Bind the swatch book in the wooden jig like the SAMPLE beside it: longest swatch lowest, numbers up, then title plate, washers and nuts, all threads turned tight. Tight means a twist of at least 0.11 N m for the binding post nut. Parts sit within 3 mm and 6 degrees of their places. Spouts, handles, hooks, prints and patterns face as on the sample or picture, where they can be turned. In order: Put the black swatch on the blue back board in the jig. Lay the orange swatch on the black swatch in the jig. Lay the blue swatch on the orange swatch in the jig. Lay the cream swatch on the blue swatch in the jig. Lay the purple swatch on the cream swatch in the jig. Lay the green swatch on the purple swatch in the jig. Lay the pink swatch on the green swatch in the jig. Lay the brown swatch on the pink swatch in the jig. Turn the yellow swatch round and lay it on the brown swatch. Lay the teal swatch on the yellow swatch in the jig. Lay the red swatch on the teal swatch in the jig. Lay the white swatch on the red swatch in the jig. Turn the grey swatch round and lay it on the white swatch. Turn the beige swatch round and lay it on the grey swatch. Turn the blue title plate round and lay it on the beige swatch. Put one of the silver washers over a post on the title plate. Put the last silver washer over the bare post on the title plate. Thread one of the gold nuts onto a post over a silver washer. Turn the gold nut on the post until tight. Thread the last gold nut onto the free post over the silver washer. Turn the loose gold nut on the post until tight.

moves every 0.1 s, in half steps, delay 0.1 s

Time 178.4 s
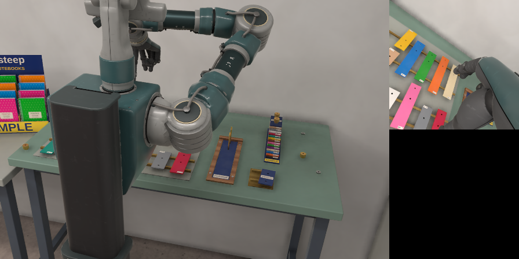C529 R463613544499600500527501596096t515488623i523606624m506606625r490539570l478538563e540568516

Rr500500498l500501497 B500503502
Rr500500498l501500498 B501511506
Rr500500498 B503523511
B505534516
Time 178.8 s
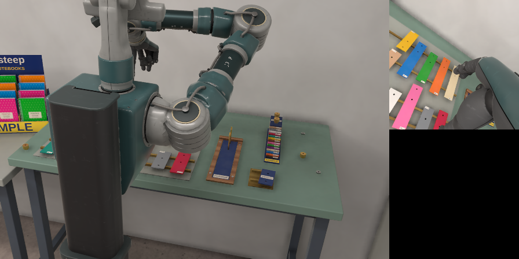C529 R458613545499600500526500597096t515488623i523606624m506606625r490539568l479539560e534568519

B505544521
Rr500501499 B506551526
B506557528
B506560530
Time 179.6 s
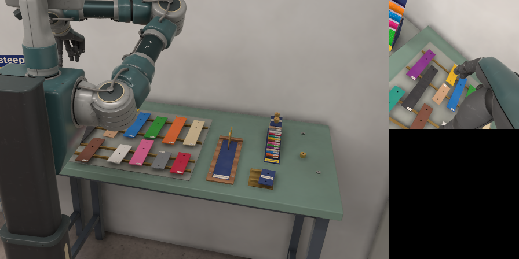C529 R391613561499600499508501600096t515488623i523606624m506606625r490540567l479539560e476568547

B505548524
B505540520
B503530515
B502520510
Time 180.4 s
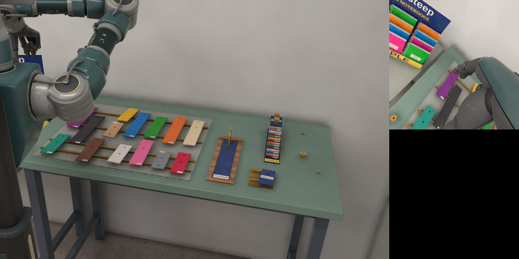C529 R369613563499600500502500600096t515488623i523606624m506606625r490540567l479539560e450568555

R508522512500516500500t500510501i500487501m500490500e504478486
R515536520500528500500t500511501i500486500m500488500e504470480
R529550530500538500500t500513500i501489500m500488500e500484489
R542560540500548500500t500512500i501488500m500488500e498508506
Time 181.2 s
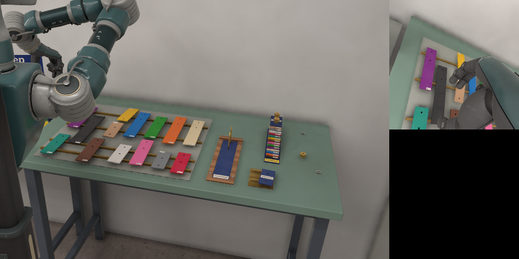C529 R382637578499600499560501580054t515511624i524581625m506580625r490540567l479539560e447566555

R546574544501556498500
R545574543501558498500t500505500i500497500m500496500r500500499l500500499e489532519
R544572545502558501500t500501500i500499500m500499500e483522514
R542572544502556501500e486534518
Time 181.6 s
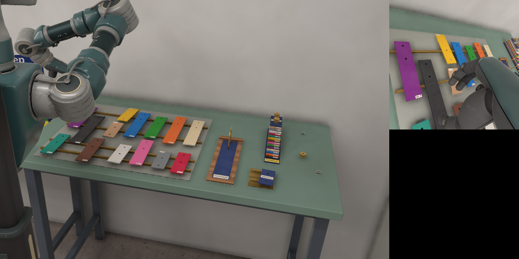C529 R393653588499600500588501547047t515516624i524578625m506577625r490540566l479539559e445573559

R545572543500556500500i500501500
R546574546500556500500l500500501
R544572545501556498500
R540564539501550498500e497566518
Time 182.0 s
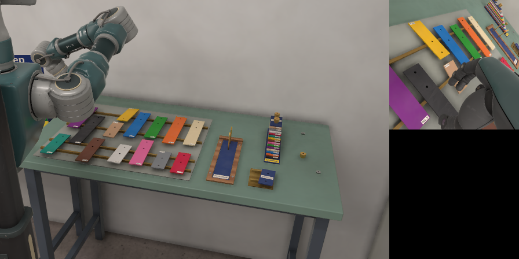C529 R403670598500600500600500506048t515515624i524578625m506578625r490540566l479539560e444585564

R534554532500542500500e501560513
R526540524500532500500e498548510
R515526515500522500500e496528505
R504512506e497516503
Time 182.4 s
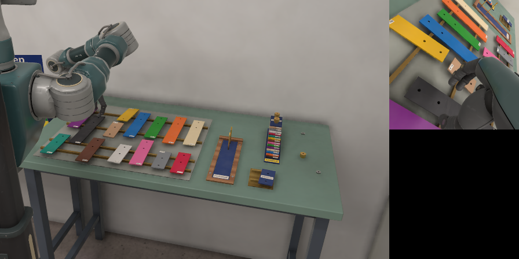C529 R409679604500600499598500480048t515515624i524578625m506578625r490540566l479539560e444595566

R500502500503502499500e497508503
Re497500501
hold
hold
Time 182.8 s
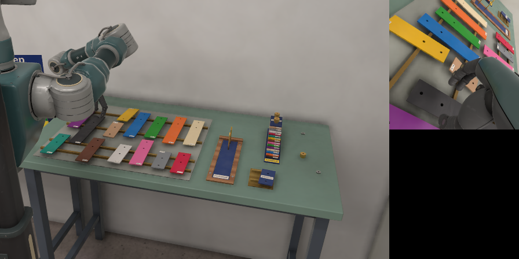C529 R409680605500600500598500479048t515515624i524578625m506578625r490540566l479539560e444595566

hold
hold
R497498497
R495498496
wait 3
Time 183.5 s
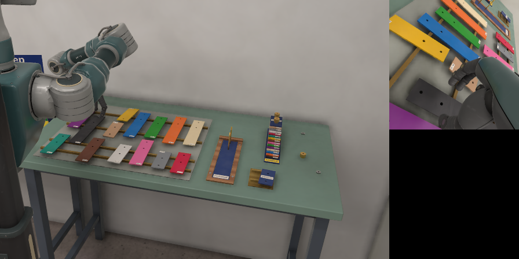C529 R409679604500600500598500479048t515515624i524578625m506578625r490540566l479539560e444595566

R500510500496500498500
R500522500494500498500
R500530500494500498500
R500528500496500498500
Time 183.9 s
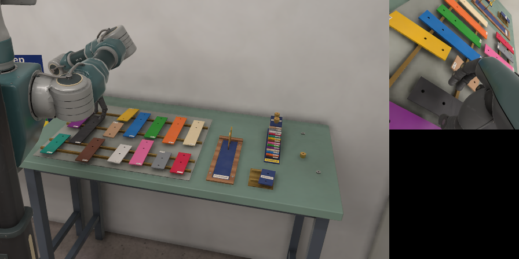C529 R409684605501600497598498479048t515515624i524578625m506578625r490540566l479539560e442599566

R499526497
R499522497t500503500i500497500m500497500
R498512499t500505500i500495500m500495500
R496502498t500505500i500495500m500495500
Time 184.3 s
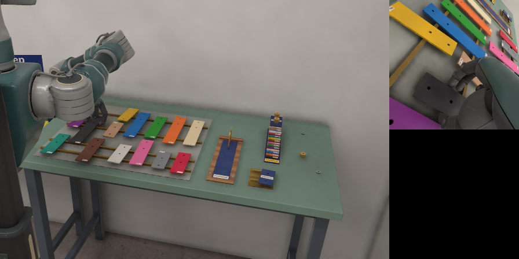C529 R410688605502600496598498480043t515517624i524575625m506575626r490540566l479539560e441602567

Rt499500500i500495500m500495500
Rt500503500i500499500m500499500l500500499
Rt500505499m500500499r500500498l500501498
Rt501507499i499499499m500499499r500500497l501500497
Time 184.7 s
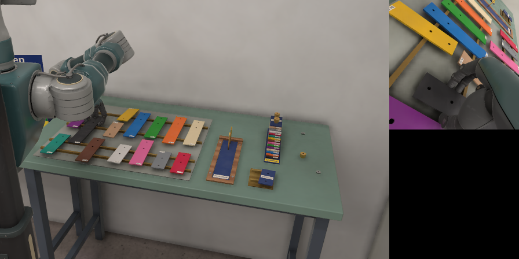C529 R409688605502600496598498480042t515517625i524574626m506574626r490540565l478539559e441602567

R498496499l501501498
R499484497t500504500m500497500r500501498l500501498
R502466496
R514442493
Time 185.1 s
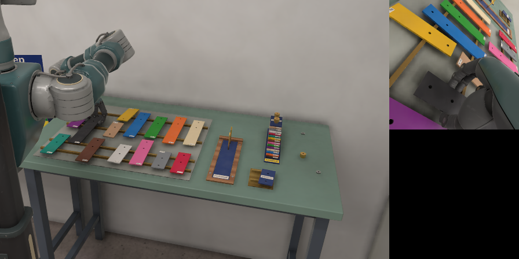C529 R410685605502600496598498479042t515517625i523575625m506574626r490541562l478540556e442599566

R530430485
R559446473
R583470468
R596484465
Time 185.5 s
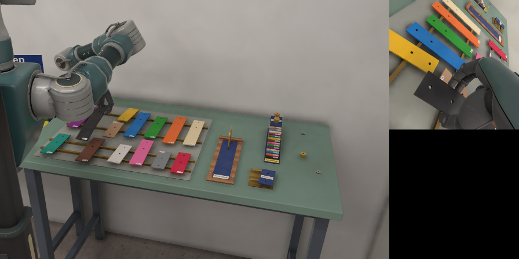C529 R422674600501600497598498479042t515517625i523575625m506574626r490541562l478540556e455591562

R596490463
R596490463
R596492463501500498500e576484450
R596492463e574486445
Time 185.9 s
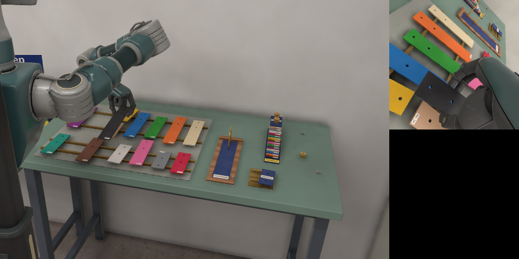C529 R444672593501600497598498480042t515517625i523575625m506574626r490541562l478540556e474587551

R594490464e574490438
R596490463e572496435
R596492463501500498500e569502430
R596492463e565506426
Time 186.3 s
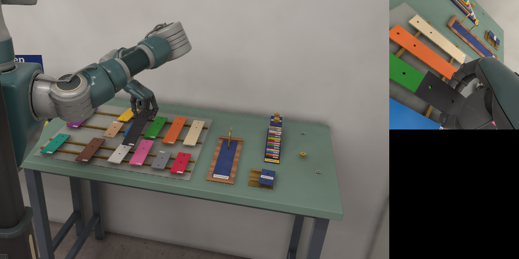C529 R468670585502600497598498480042t515517625i523575625m506574626r490541562l478540556e490586537

R594492464e565520419
R594490464e562530416
R596490463502500501500e558540410
R596490463e550542408
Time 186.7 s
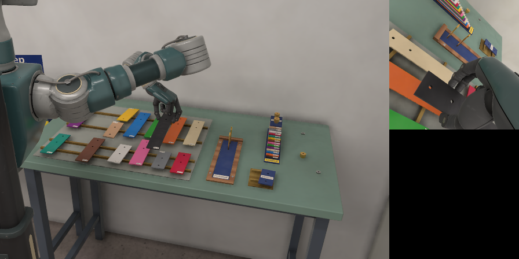C529 R487668578501600498598499480042t515517625i523575625m506574626r490541562l478540556e503592518

R597494461e540546413
R596494465e531544418
R596496463
R591500465
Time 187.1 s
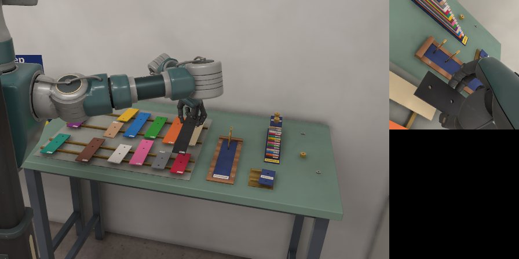C529 R509667571501600498598499480042t515517625i523575625m506574626r490541562l478540556e511601500

R581506468503500497500
R562508477
R540506482
R519502491
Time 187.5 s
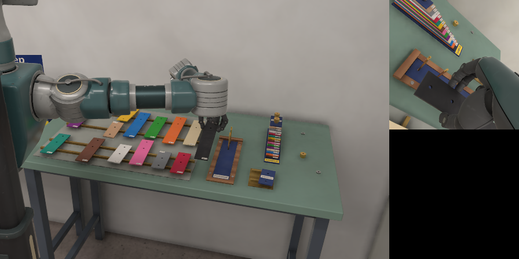C529 R524668566502600499598498480042t515517625i523575625m506574626r490541562l478540556e512606490

hold
hold
R496498498
R498498499
R510498502497500501500
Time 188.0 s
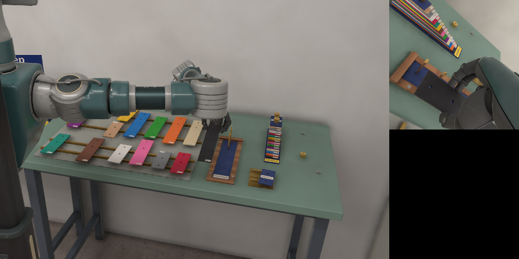C529 R524668566502600499598498480042t515517625i523575625m506574626r490541562l478540556e512606490

R524498504
R538500508497500501500
R546500509497498503500
R547502507495498502500
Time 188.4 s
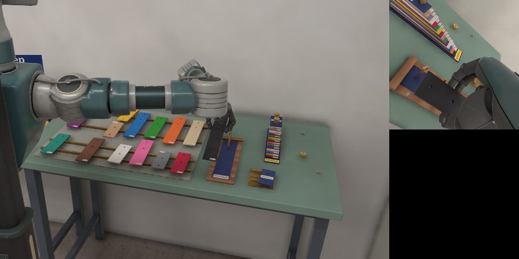C529 R531669567501600497598498480042t515517625i523575625m506574626r490541562l478540556e512605491

R543504507
R526508505498500499500
R511510500
R501510498500500500500
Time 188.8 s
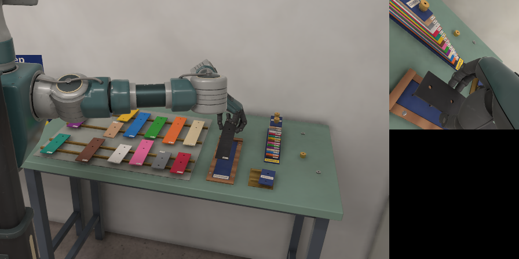C529 R539670569500600494598499481042t515517625i523575625m506574626r490541562l478540556e512604494

R499506497
hold
R496500498
hold
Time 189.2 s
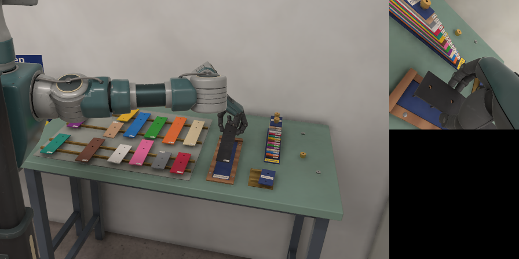C529 R539672569500600494598499481042t515517625i523575625m506574626r490541562l478540556e512605494

hold
R499498497
R499498497500498500500
R499500497
R498502499
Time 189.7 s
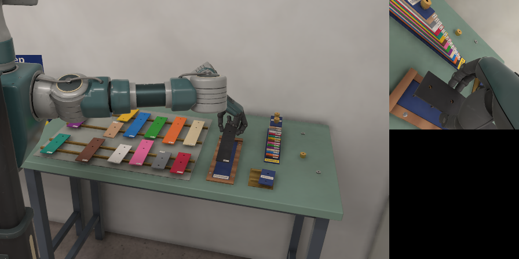C529 R539672569500600494598499482042t515517625i523575625m506574626r490541562l478540556e512605494

R498504499
hold
R497500497
hold
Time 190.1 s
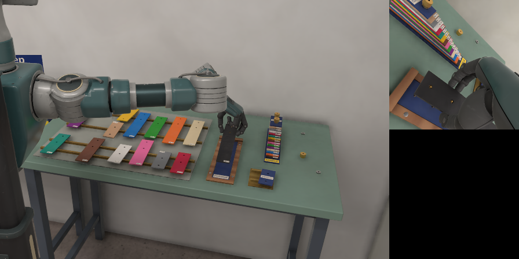C529 R539673569500600494598499482042t515517625i523575625m506574626r490541562l478540556e512605494

hold
hold
R499502497
R499506497
R499506497
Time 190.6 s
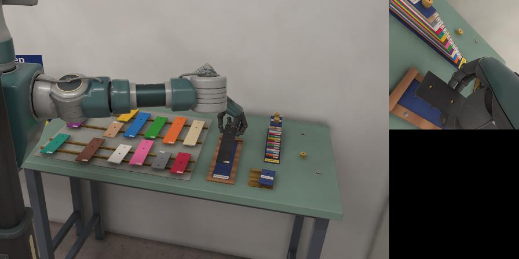C529 R539673569500600494598499482042t515517625i523575625m506574626r490541562l478540556e512605494

R499504497
R496502498
R496502498
hold
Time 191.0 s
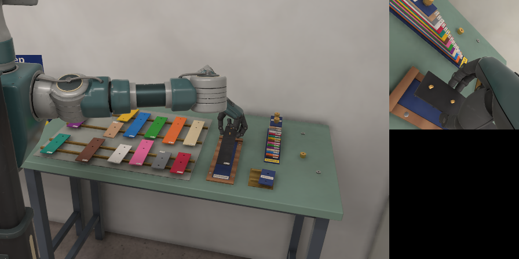C529 R539675569500600494598499482042t515517625i523575625m506574626r490541562l478540556e512605494

R499502497
R499502497
R498504499
R496506498
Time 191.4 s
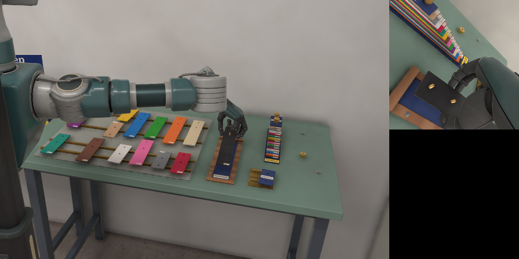C529 R540676569500600494598499482042t515517625i523575625m506574626r490541562l478540556e512605495

R497508497
R499512497
R499514497
R496516498
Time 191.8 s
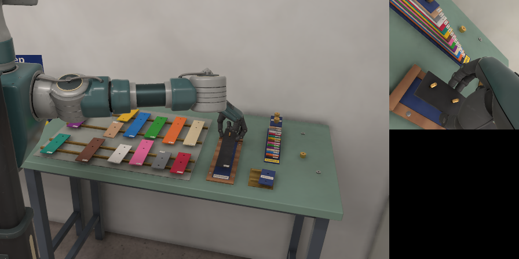C529 R540679569500600494598499482042t515517625i523575625m506574626r490541562l478540556e512605495

R496516498
R498516499
R498514499
R498514499
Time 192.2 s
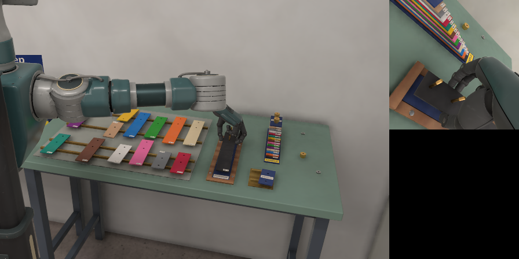C529 R539682569500600494598499482042t515517625i523575625m506574626r490541562l478540556e512605497

R499516497
R499516497
R496514498
R496512498
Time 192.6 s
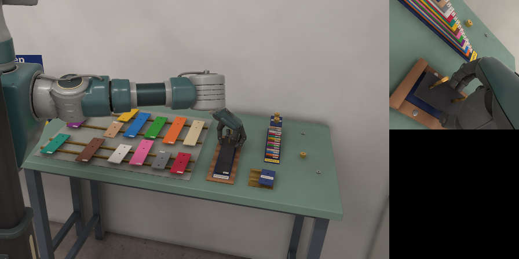C529 R540686569500600494598499482042t515517625i523575625m506574626r490541562l478540556e511606498

R498510499t499504499i500498500m500498499
Rt500501500i500499500m500499500
Rt500499500i500501500m500501500
R497498497t500499500i500502500m500502500
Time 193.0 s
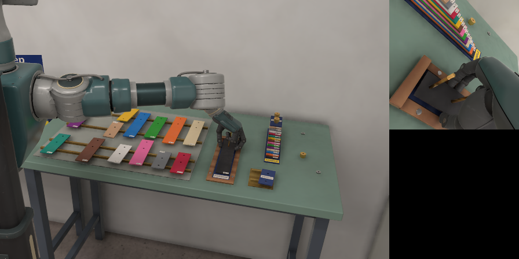C529 R539688569500600494598499482043t515517625i523575625m506575626r490541562l478540556e511606499

Rt500498500i500502500m500502500
Rt500497500i500503500m500503500
Rt500496500i500504500m500506500r500500501l500500501
Rm500505500r500500502
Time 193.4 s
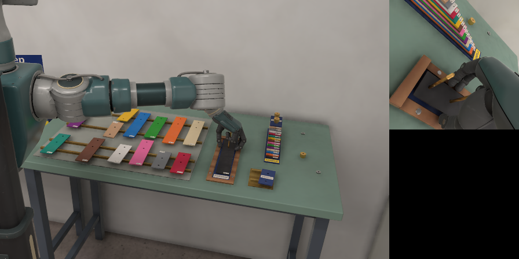C529 R539688569500600494598499482048t515514625i523578625m506578626r490541562l478540556e511606499

Rl501499503
Rr500500502
Ri500501501l500500501
Rr500499501l500500501
Ri500501500m500499500r500499501
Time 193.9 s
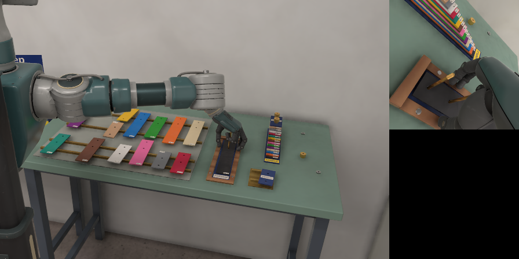C529 R539688569500600494598499482054t515512625i523581625m506581626r490540566l479539559e511606499

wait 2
R499488497t500496500i500505500m500504500
R499476497i500506500
R496470498i500504500
R496468498i500501500
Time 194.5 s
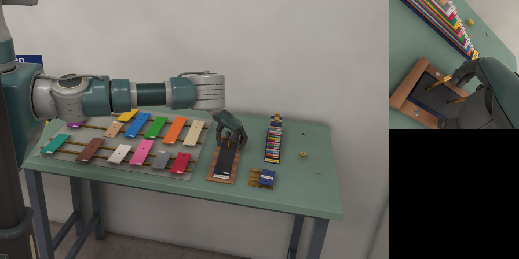C529 R540685569500600494598499482061t515509625i523585625m506584626r490540566l479539560e512606497

R499468497
R499468497
R496468498
R496468498
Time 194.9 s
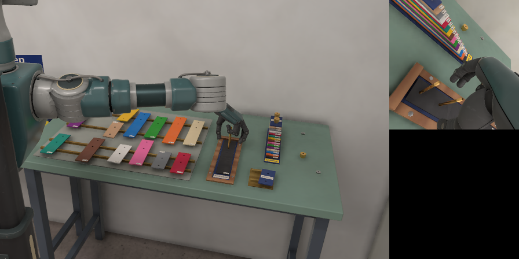C529 R540678569500600494598499482062t515508625i523586625m506585626r490540566l479539560e512605495

R497468497
R497468497
R499470497
R498474499
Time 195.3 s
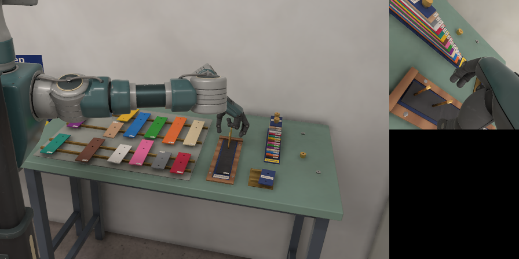C529 R539672569500600494598499482062t515508625i523586625m506585626r490540566l479539560e512605493

R496484498
hold
R499498497
hold
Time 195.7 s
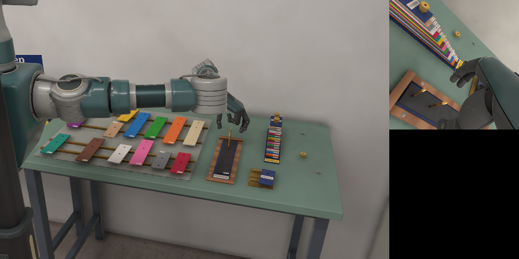C529 R539669569500600494598499482062t515508625i523586625m506585626r490540566l479539560e512605493

R496496498t500502500i500497500m500497500
R489486504i500499500m500499499
R479476513t500504500i500498500m500498499r500501498l500500498
R454480530503502499500i500497500m500498500r500501500l501500500
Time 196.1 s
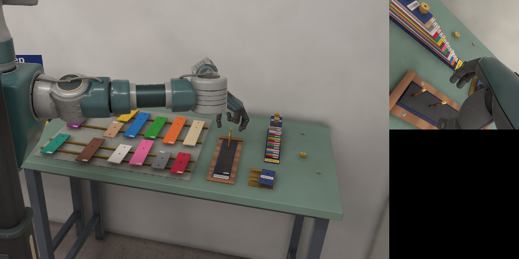C529 R538667570500600494598499482058t515510625i523584625m506583625r490540565l478539559e512604494

R431494549t500503500i500498500r500500499l501500500
R417506560t500501500i500498500r500500501l500500501
R414514563502500501500t500503500i500498500m500498500
R417520562504502500500t500500499i500499500m501500500
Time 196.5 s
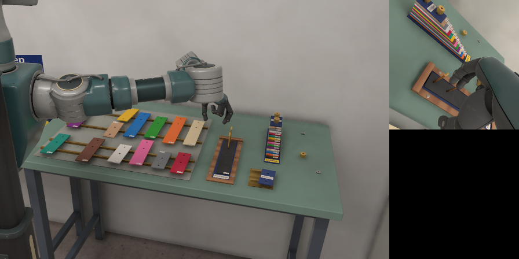C529 R521668583500600496598499481053t515513625i523581625m506581625r490540566l479539559e509601508

R418526558t500499500m500501500
R416528559504500502500m500501500
R417530560504500502500
R421530557503502499500
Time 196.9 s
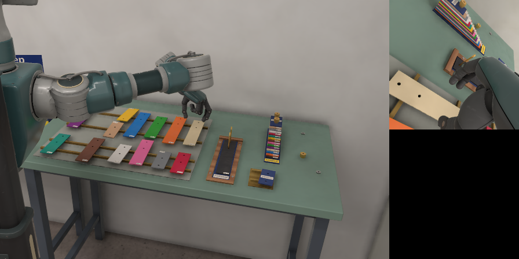C529 R503674596500600498598500480054t515512624i523581625m506581625r490540566l478539560e501601525

R425526553503502499500
R441520540
R463512525502500501500e476504531
R483504510e486498518
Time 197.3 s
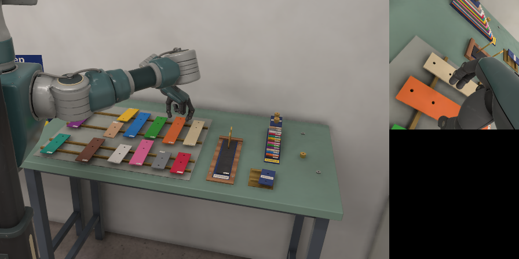C529 R490679605500600499598500479054t515512625i523581625m506581625r490540566l478539560e493603537

hold
R499498497
hold
R498500499
R499510497501500498500
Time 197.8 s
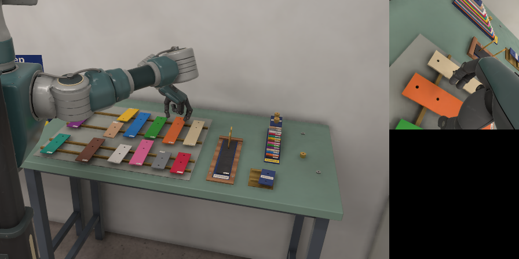C529 R490680606500600500598500479054t515512625i523581625m506581625r490540566l478539560e493602537

R501520498502498496500
R503526499
R501526498
R500524496
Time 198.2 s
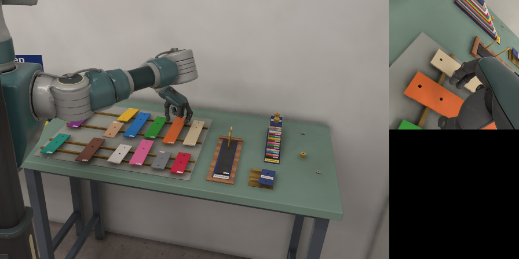C529 R491684606501600500598499480054t515512625i523581625m506581625r490540566l478539560e492605538

R499518497t500503500i500497500m500497500
R499510497t500505500i500495500m500495500
Rt500505500i500495500m500495500
R501498498t500505500i500495500m500495500
